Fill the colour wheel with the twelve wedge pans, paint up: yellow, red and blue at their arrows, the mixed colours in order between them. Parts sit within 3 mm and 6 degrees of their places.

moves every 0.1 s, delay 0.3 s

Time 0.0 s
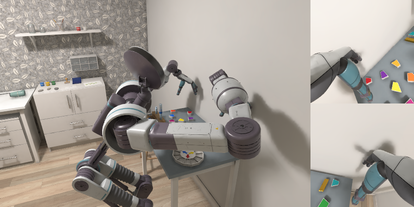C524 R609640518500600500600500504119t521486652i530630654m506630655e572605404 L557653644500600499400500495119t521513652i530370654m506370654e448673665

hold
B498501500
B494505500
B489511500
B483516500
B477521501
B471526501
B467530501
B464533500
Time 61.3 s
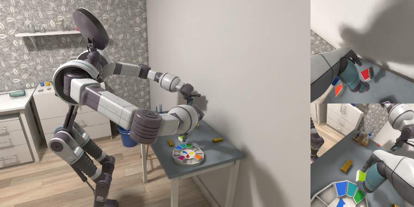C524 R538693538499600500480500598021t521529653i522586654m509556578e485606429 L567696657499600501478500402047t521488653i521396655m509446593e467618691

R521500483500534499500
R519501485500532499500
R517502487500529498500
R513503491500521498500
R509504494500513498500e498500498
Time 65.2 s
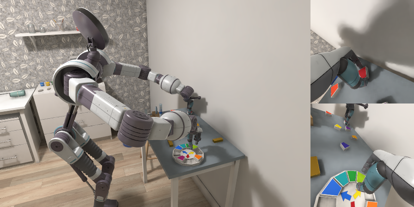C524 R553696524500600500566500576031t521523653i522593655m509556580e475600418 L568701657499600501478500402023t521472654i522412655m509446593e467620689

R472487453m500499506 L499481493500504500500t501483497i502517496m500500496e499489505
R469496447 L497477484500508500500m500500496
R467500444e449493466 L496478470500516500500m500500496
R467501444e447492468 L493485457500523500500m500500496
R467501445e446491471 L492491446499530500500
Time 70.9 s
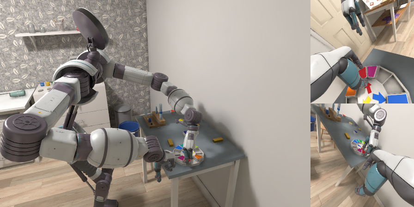C524 R504684446500600500566500575046t521512653i522603655m509554593e394586382 L541699495500600500518500598023t521473653i523414655m509444579e501620618

L500490501t500507500i499493500m500500504e503489502
L502486506500498499500t500509500i499490500m500500507e502488509
L502484515501495500500t500510500i499489500m500502509
L505484530500489500500t500509500i499490500m499501509
L507488544500484500500m499500507
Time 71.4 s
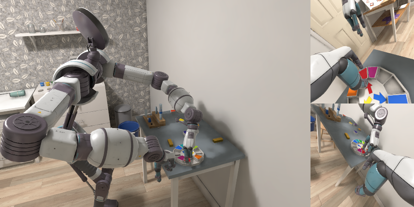C524 R504684446500600500566500575046t521512653i522603655m509554593e394586382 L541696495500600500518500598028t521476653i522410655m509445580e502617619

L509494556500480500500t500503500i500497500e490481557
L509498562500477501500m500499502e487479558
L510499566500476501500e483480559
L510500566500476500500e479484556
L510500565500476500500e477487552
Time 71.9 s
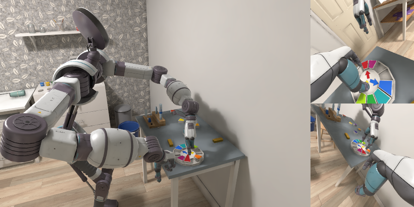C524 R504684446500600500566500575046t521512653i522603655m509554593e395586382 L544690511501600500496500600046t521488653i521397655m508446592e500609637

L510500565500476500500e475490548
L510501565500476501500e473495546
L510500565501475500500e471499543
L510500565501475500500e469501541
L510499565500476500500e469502537
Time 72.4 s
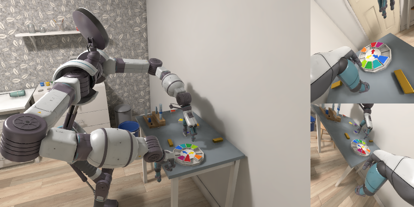C524 R504684446500600500566500575046t521512653i522603655m509554593e394586382 L550690542501600500458501591046t521488653i521397655m508446592e490601666

L510500565500476500500e469502534
L510501565501476500500e470503530
L511501565501476500500e471502527
L511501565501476500500e473502524
L511500565501476500500e474501522
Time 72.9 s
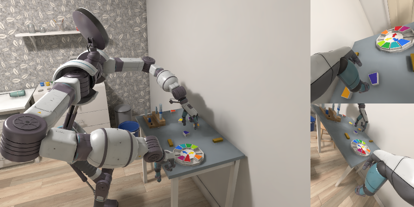C524 R504684446500600500566500575046t521512653i522603655m509554593e394586382 L556689575500600500424501565046t521488653i521397655m508446592e475602687

L510501564501476500500e476501519
L509503559501478500500e481501514
L508508550501481500500e485503510
L507511536501486500500e492505505
L504514522501491500500
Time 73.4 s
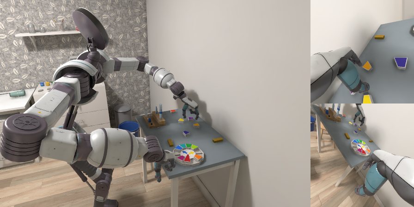C524 R504684446500600500566500575046t521512653i522603655m509554593e394586382 L563690612500600500403500523046t521488653i521397655m508446592e462602700

L501513509
L501509503
hold
hold
L500500499
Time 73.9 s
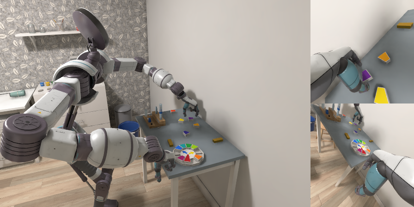C524 R504684446500600500566500575046t521512653i522603655m509554593e394586382 L566695629500600500400500501046t521488653i521397655m508446592e457605703

hold
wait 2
L500506500t500496500i500503500
L501512499500501500500t500492500i500507500
L501514499t500489500i500510500
L501510500500501500500t500488500i500511500
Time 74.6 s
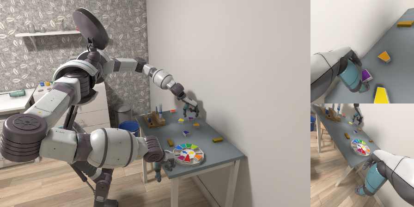C524 R504684446500600500566500575046t521512653i522603655m509554593e394586382 L566696629500600501400500501046t521488653i521397655m508446592e457605702

Lt500490500i501511500
Lt500491500i501507500
L500500500t500493500i501506500
Lt500502500i500501500
Lt501497499i501508499m500500499
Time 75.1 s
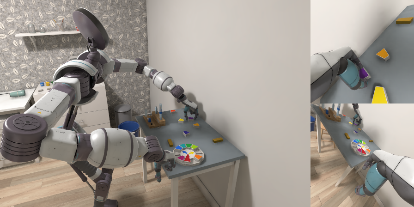C524 R504684446500600500566500575046t521512653i522603655m509554593e394586382 L567701629500600501400500502025t521473653i522411655m508446592e458608701

R500500500 L500500500t502490498i502514497m500500496
L500495500t502484496i502518495
L499489499i502516496m500500496
L498481494t501481496i502517496m500500496e500490502
L496478486500499500500m500500496e503490500
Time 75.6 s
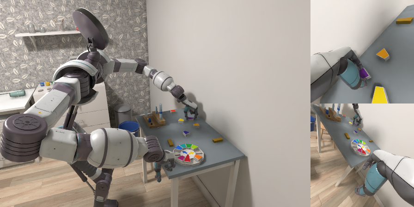C524 R504684446500600500566500575046t521512653i522603655m509554593e394586382 L567701629500600501400500502022t521472653i523415655m508446590e458608701

L492479470500497500500m500500496e509493495
L487486456500496500500t502482496m500500496
L485491443500496500500
L482497437500495500500m500500496e527512475
L481499433500495500500e531512470
